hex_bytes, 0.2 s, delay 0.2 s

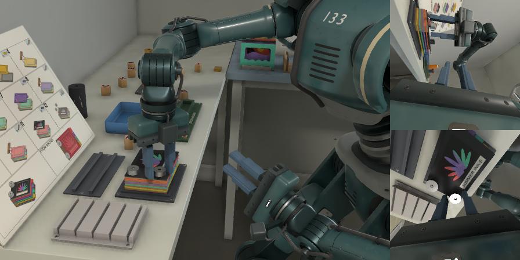R -64 456 805, -1 100 0, 83 0 56, 34. L 82 425 778, -70 -34 63, 33 -93 -14, 24. Base. Camera 517, 1 42 91, 100 -2 0

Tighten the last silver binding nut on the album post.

8018047FF80280B2A9AFD800800800800800800C86800800800
